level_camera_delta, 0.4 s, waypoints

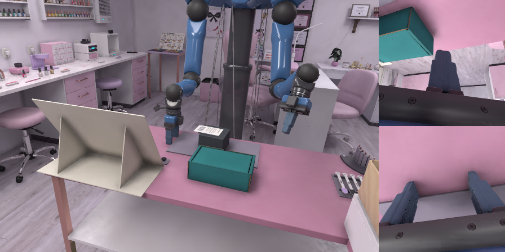R -59 533 1116, -1 100 0, 30 0 95, 76. L 360 364 862, -35 83 -44, 68 -10 -72, 0. Base. Camera 546, 1 39 92, 100 -4 0

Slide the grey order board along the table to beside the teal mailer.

R578500479500498498499 L501500500500500500500 B500500500
